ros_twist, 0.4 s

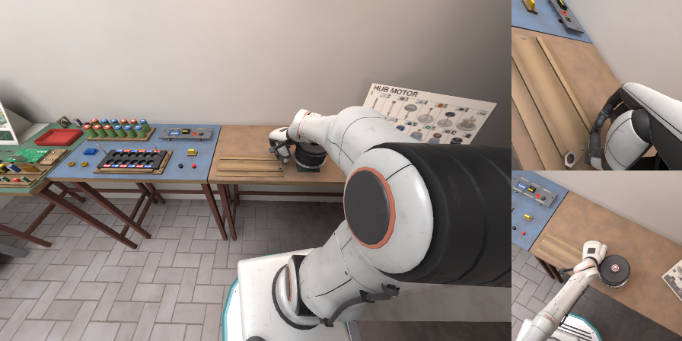R 561 -50 859, 4 -13 -99, 96 27 0, 5, tips 25 46 155, 25 83 157, 9 62 91, -14 59 81, -31 59 73. Base. Head -9 49. Camera 18 144 1415, 65 -10 -75, -15 -99 0

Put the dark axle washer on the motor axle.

twist: {linear: {x: -0.003, y: -0.009, z: 0.111}, angular: {x: 0.00, y: 0.00, z: 0.00}}
gripper: {position: 0.000}
thumb: {thumb_x: 0.000, thumb_y: 0.000, thumb_z: 0.000}
index: {index_x: 0.000, index_y: 0.000, index_z: 0.000}
middle: {middle_x: 0.000, middle_y: 0.003, middle_z: -0.002}
ring: {ring_x: 0.000, ring_y: 0.000, ring_z: 0.000}
little: {little_x: -0.002, little_y: 0.002, little_z: -0.002}
cmd_vel: {linear: {x: 0.000, y: 0.000}, angular: {z: 0.000}}
head: {pan: 0.00, tilt: 0.00}
